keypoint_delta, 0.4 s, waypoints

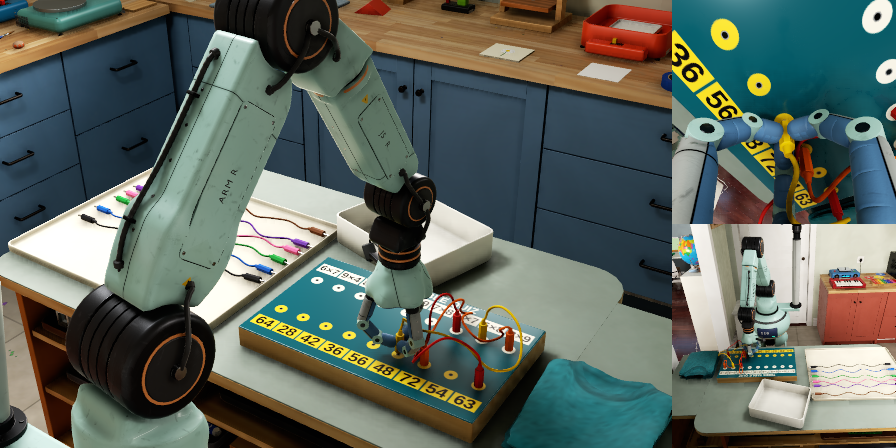R 76 812 1075, 0 100 0, 100 0 -7, 7, tips 0 -10 133, 11 6 134, -10 6 134. Base. Camera 1669, -1 49 87, 100 2 0

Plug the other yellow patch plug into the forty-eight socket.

R500512500490500501509500499t500521482i472485471m527485471
